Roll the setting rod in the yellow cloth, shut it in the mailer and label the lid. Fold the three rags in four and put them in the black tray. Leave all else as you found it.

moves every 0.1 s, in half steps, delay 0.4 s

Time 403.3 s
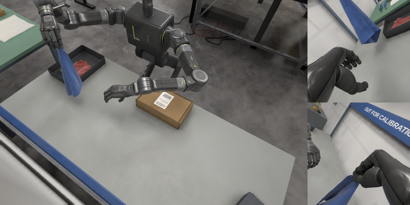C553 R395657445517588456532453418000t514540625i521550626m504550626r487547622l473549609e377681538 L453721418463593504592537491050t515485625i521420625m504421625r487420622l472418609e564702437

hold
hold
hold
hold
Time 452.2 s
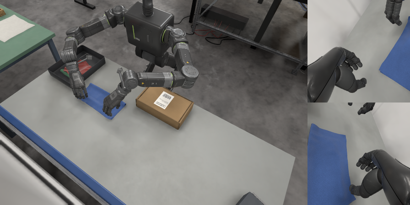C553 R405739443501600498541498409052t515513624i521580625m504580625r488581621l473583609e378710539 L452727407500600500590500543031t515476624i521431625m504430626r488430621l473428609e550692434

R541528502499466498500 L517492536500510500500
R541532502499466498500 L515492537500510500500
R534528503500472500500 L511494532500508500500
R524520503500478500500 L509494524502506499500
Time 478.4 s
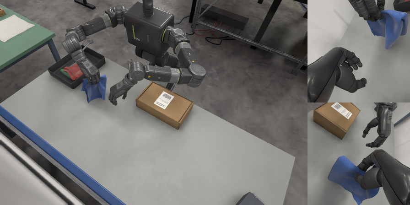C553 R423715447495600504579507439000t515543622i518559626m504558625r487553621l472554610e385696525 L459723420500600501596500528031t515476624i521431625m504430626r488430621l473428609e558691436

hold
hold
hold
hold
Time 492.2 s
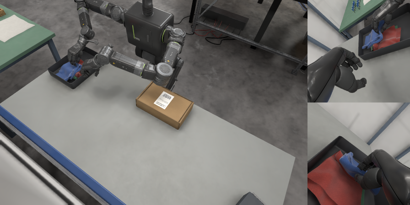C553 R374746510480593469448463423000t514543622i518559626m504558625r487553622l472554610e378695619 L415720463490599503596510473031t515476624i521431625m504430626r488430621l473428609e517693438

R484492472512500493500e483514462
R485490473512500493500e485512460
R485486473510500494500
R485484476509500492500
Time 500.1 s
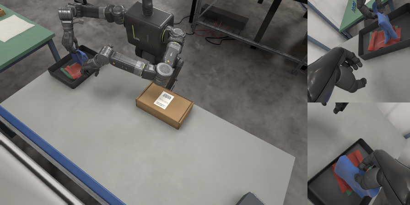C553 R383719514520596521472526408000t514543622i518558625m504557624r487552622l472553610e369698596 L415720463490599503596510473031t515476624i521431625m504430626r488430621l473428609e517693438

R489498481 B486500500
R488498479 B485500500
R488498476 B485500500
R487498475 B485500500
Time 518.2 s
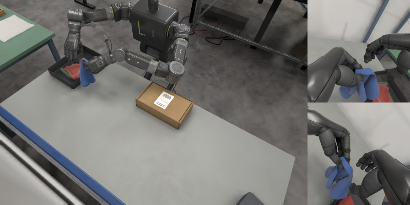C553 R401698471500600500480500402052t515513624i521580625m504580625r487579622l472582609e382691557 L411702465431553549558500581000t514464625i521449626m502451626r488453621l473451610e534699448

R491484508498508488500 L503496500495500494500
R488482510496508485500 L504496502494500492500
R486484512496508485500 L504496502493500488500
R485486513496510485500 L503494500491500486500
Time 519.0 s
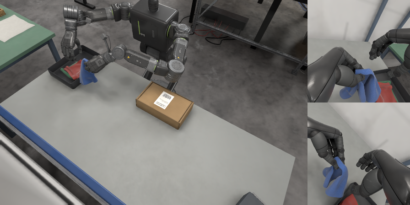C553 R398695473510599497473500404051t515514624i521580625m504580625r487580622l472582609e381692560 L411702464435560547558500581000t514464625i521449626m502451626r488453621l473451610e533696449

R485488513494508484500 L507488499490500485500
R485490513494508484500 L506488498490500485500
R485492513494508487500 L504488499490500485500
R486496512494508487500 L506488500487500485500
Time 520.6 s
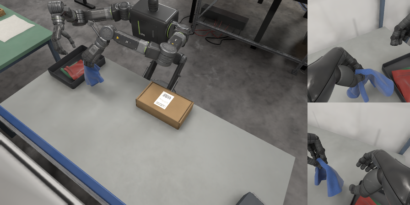C553 R386691481548584475454500411051t515514624i521580625m504580625r487580622l472582609e376701576 L414697462468592524558500581000t515464625i521449626m502451626r488453621l473451610e520674455

R503500500 L504494499497500497500
hold
hold
hold
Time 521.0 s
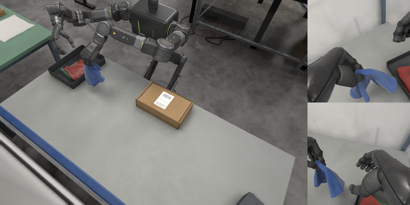C553 R385691482555578469451500413051t515514624i521580625m504580625r487580622l472582609e376704579 L415696462476596517559500581000t515464625i521449626m502451626r488453621l473451610e517669458

hold
hold
R506496500
hold
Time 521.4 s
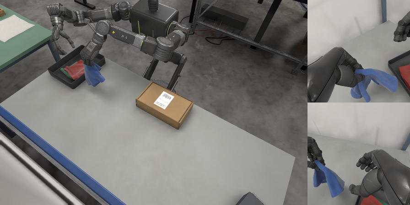C553 R385692482556577469450500413051t515514624i521580625m504580625r487580622l472582609e376704580 L415696462478596516559500581000t515464625i521449626m502451626r488453621l473451610e516668459

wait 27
R506500508496506498500t500494500i500506500m500505500r500506500l500506500
R512506514493510495500t500490500i500510500m500510500r500510500l501507500
R515514524491518492500m500509500
R519518529489522491500e500516568
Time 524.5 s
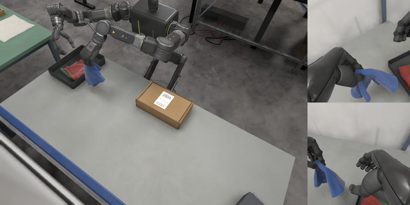C553 R385692482555577468450500413051t515514624i521580625m504580625r487580622l472582609e376704580 L415696462478596516559500581000t515464625i521449626m502451626r488453621l473451610e516668459

R521518532488524489500l500502499
R523520530487524488500
R520520527487526488500
R520522527488526489500
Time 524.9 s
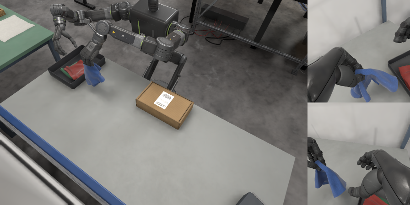C553 R386693484555574462444499417067t515506625i521588625m504588625r487588622l473589609e376707586 L415696462478596516559500581000t515464625i521449626m502451626r488453621l473451610e516668459

R522522526487524490500
R523524525488524489500
R527524519488524489500
R530524517488524489500
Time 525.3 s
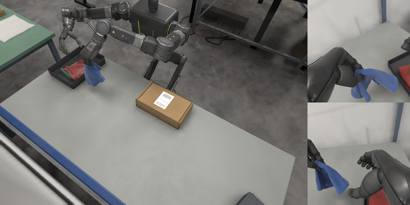C553 R390697490553565445430497429071t515504624i521589625m504589625r487590622l473591608e377709601 L415695462478596516559500581000t515464625i521449626m502451626r488453621l473451610e516668459

R531526516487524488500
R533526514488524489500
R527522511489520491500
R521514506492514494500
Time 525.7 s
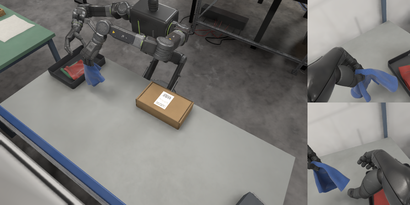C553 R394702494546556431418497443071t515504624i521589625m504589625r487590622l473591608e379709613 L415695462478596516559500581000t515464625i521449626m502451626r488453621l473451610e516668458

R513506503496508495500
hold
hold
hold
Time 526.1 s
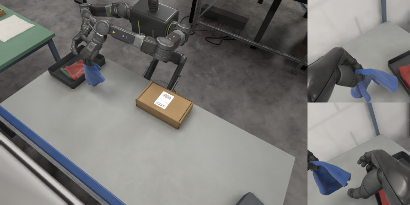C553 R399707497537546419410499457071t515504624i521589625m504589625r487590622l473591608e381711617 L415695462478596516559500581000t515464625i521449626m502451626r488453621l473451610e516668458

hold
hold
hold
hold
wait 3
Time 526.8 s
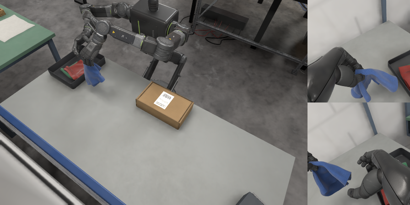C553 R400708497536544417408500461071t515504624i521589625m504589625r487590622l473591608e381712617 L415696462478596516559500581000t515464625i521449626m502451626r488453621l473451610e516668459

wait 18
R503488495501500502500t500505500i500495500m500496500r500496500l500493501
R504478489504500502500i500494500m500495500r500495500
R506468482505500503500t500505500i500494500m500495500
R508462478507500505500t500504500i500496500m500495500r500496500
R508462475508500504500t500506500i500497500m500498500r500497500
R509468474508500504500t500501500i500499500m500498500r500498500
R511472475508500504500t500503500i500498500m500499500
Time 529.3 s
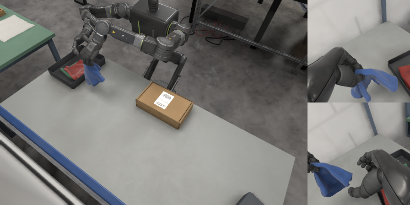C553 R401706495535546418408500461062t515508624i521585625m504586625r487586622l473585609e380713614 L415695462478596516559500581000t515464625i521449626m502451626r488453621l473451610e516668459

R511476475508500504500t500499500i500501500
R511480475508500504500
R512486474508500504500i500501500
R512490474508500504500
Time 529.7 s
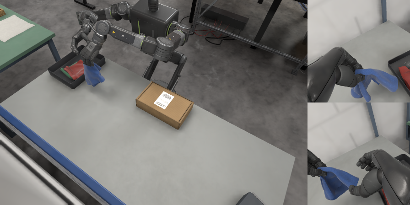C553 R402699490534551421408500460055t515512624i521582625m504583625r487583622l473584609e378715601 L415696462478596516559500581000t515464625i521449626m502451626r488453621l473451610e516668459

R511494473507500505500
R512498474
R514504473
R515512474e503504476
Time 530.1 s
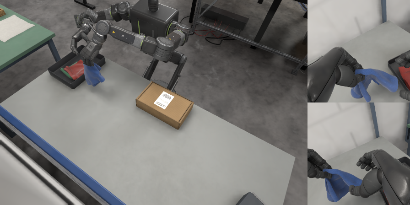C553 R403696485533557424408500460056t515512624i521582625m504582625r487583622l473584609e377714589 L415696462478596516559500581000t515464625i521449626m502451626r488453621l473451610e516668459

R515516474
R512514480
R511512485
R506506492
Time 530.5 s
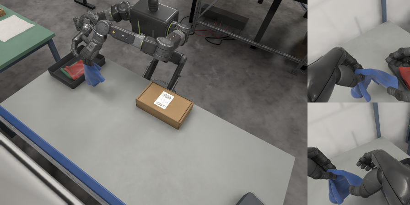C553 R405697479532559426408500460056t515512624i521582625m504582625r487583622l473584609e378714580 L415696462478596516559500581000t515464625i521449626m502451626r488453621l473451610e516668459

hold
hold
R504498502
hold
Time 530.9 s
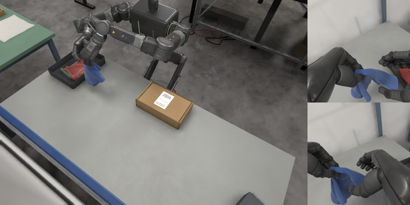C553 R407701475532559426408500460056t515512624i521582625m504582625r487583622l473584609e379715577 L415695462478596516559500581000t515464625i521449626m502451626r488453621l473451610e516668459

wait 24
R503500497
R505502493499498498500
R508506491496496498500
R507508489495494497500
R508510488495494497500
R508508488495494497500
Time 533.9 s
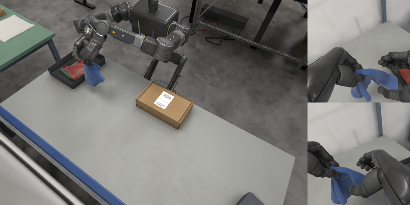C553 R407701475532559426408500460056t515512624i521582625m504582625r487583622l473584609e379716576 L415695462478596516559500581000t515464625i521449626m502451626r488453621l473451610e516668459

R508510488494494500500
R507508489494494500500
R507506489496496498500
R506504492496496498500
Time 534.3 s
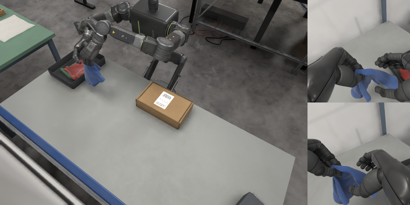C553 R408703472536556425410500457056t515512624i521582625m504582625r487583622l473584609e379718577 L415696462478596516559500581000t515464625i521449626m502451626r488453621l473451610e516668459

hold
hold
hold
hold
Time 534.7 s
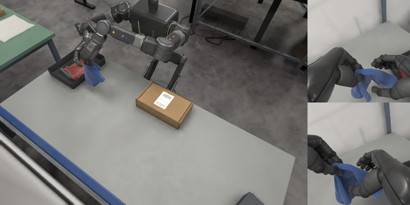C553 R409705470539553425411500454056t515512624i521582625m504582625r487583622l473584609e380721577 L415696462478596516559500581000t515464625i521449626m502451626r488453621l473451610e516668459

Rt500504500i500496500m500496500r500496500l500496500
Rt500505500i500495500m500495500r500495500l500495500
Ri500495500m500495500r500495500l500495500
Rt500504500i500495500m500495500r500495500l500495500
Rt500504500i500495500m500495500r500495500l500495500
Rt500504500i500495500m500495500r500495500l500495500
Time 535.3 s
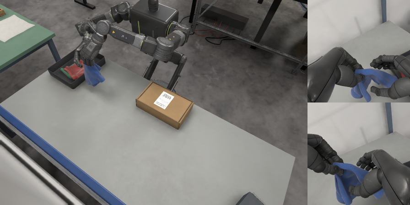C553 R410705469540552425412500453055t515512624i521582625m504581625r487582622l473583609e380721577 L415695462478596516559500581000t515464625i521449626m502451626r488453621l473451610e516668459

Rt499504500i500496500m500495500r500495500l500495500
Rt499504500i500496500m500495500r500495500l500495500
Rt500504500i500496500m500495500r500495500l500495500
Rt500505500i500496500m500495500r500495500l500495500
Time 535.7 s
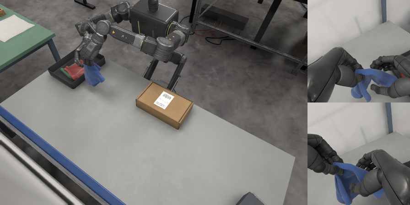C553 R410705469540552425412500453042t516517624i521575625m504575625r487576622l473576609e380721577 L415696462478596516559500581000t515464625i521449626m502451626r488453621l473451610e516668459

Rt500505500i500496500m500495500r500495500l500495500
Rt500505500i500496500m500495500r500495500l500495500
Rt500505500i500496500m500495500r500494500l500495500
Rt500505500i500496500m500495500r500494500l500495500
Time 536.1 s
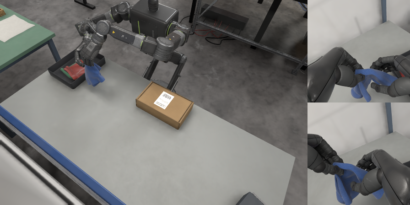C553 R410705469540552425412500453032t515522625i521570625m504568625r487569622l473570609e380721577 L415696462478596516559500581000t515464625i521449626m502451626r488453621l473451610e516668459

Rt500505500i500496500m500495500r500494500l500495500
Rt500505500i500495500m500494500r500494500l500495500
Rt500505500i500495500m500494500r500494500l500495500
Rt500505500i500495500m500494500r500494500l500495500
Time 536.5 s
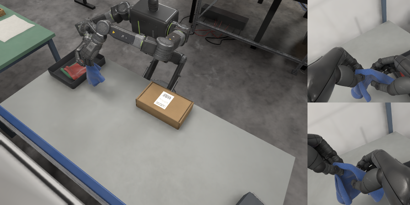C553 R410705469540552425412500453021t515528625i521565625m504562626r487563622l473564609e380721577 L415696462478596516559500581000t515464625i521449626m502451626r488453621l473451610e516668459

Rt500505500i500495500m500494500r500494500l500495500
Rt500506500i500495500m500494500r500494500l500495500
Rt500506500i500495500m500494500r500495500l500495500
Rt500507500i500494500m500495499l500495500
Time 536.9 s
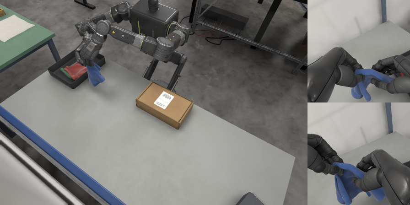C553 R410705469540552425412500453009t515534625i521559625m504556626r487556622l472558609e380721577 L415695462478596516559500581000t515464625i521449626m502451626r488453621l473451610e516668459

Ri500493499
Rt500504498i500492498
Rt501516495i499491497m501493497
Rt503529489i498486494m501490495
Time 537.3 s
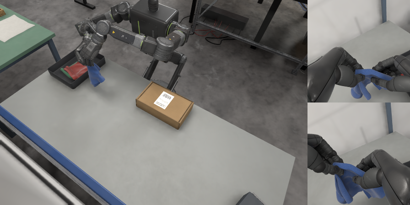C553 R410705469540552425412500453001t515537626i521555626m504551627r487549622l472552609e380721577 L415696462478596516559500581000t515464625i521449626m502451626r488453621l473451610e516668459

Rt504540482i498481491m501488493
Rt505540481
Rm502487492
Rr501496498
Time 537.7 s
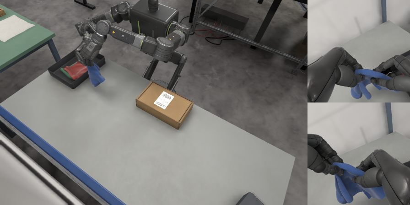C553 R410705469540552425412500453000t515536626i521552626m504550627r487547622l472549609e380721577 L415696462478596516559500581000t515464625i521449626m502451626r488453621l473451610e516668459

hold
Rt504536482
Ri499477490m503489494
hold
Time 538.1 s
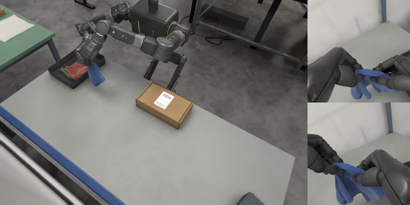C553 R410705469541552425412500452000t515540626i520554627m502551627r487547622l472549609e380721577 L415696462478596516559500581000t515464625i521449626m502451626r488453621l473451610e516668459

hold
hold
hold
hold
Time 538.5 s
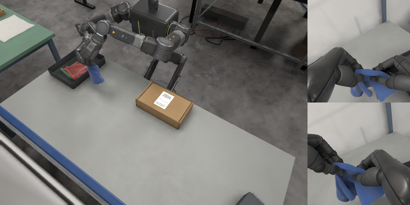C553 R410705469541552425412500453000t517542625i520556627m503549626r488544620l472549609e380721577 L415696462478596516559500581000t515464625i521449626m502451626r488453621l473451610e516668459

hold
hold
hold
hold
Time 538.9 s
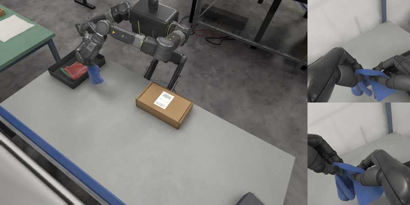C553 R410705469540552425412500453000t519541625i520556627m508550627r488544620l472549609e380721577 L415696462478596516559500581000t515464625i521449626m502451626r488453621l473451610e516668459

hold
hold
hold
hold
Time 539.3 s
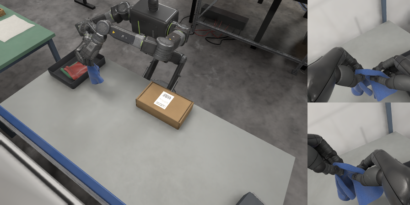C553 R410705469540552425412500453000t519541625i520556627m508550627r488544620l472549609e380721577 L415696462478596516559500581000t515464625i521449626m502451626r488453621l473451610e516668459

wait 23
Lt505465483i498519491r500499500
Lt503478491i500507497m502502497r500496500l499495501
Lt501501498i500489500m501487500r498479503l497480501
Lt500516500i500478500m501478500r499473501l500474500
Lt500520500i499478499m501476500r500479500l501478499
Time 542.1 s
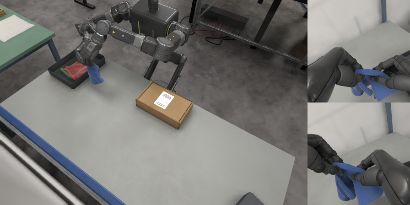C553 R410705469540552425412500453000t519541625i520556627m508550627r488544620l472549609e380721577 L415696462478596516559500581000t515464625i521449626m502451626r488453621l473451610e516668459

Li499483499m502485499l502490498
Lt500507500i499494500r501496499l501496499
Lt500501500
Lt500499500
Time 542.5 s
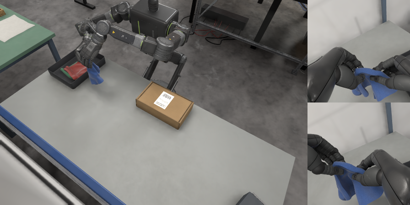C553 R410705469540552425412500453000t519541625i520556627m508550627r488544620l472549609e380721577 L415696462478596516559500581020t515470624i521436626m503435626r486432623l471430611e516668459

Lm500501500
hold
R500500503 L509490498500502500500
R497502505 L515482493500504500500
